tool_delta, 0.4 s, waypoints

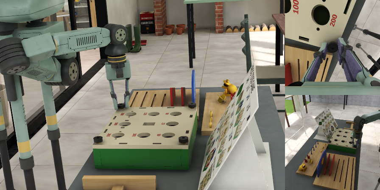R -114 509 1601, 0 100 0, -99 0 -13, 25. Base. Camera 611, -2 29 96, 100 7 0

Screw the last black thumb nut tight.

R500501499500500591475 B500500500
